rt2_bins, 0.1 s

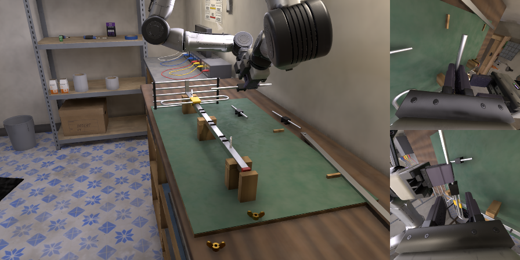R 167 -54 206, 2 71 -71, -2 -71 -71, 42. L 212 -5 167, -2 -71 -71, -2 -71 71, 7. Base. Camera -277 -950 463, 25 87 -41, 96 -28 0

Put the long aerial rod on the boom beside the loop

0 128 134 124 128 128 128 141 128 128 128 128 128 128 255 128 128 128
